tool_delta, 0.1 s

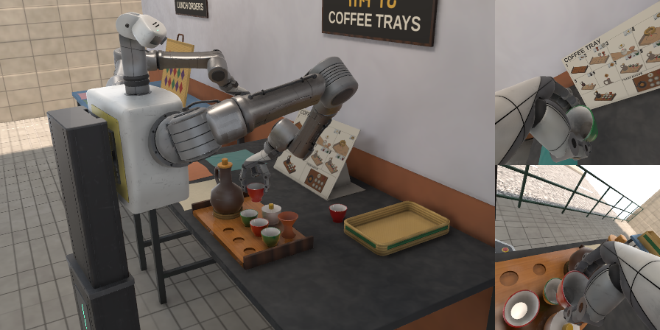R 1 669 1520, 2 100 1, -88 1 47, 49, tips 13 16 134, 26 80 136, 7 83 135, -11 46 61. L -37 525 1915, 1 100 0, -70 0 -71, 49, tips 13 -17 134, 26 -82 136, 7 -83 135, -11 -47 60. Base. Camera 828, -1 36 93, 100 4 0

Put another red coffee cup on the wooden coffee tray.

R535531502499501490485t500509499i500494499m500497499r500500500 L500500500500500500485t503491499i499505499m500505499r500500500 B500500500
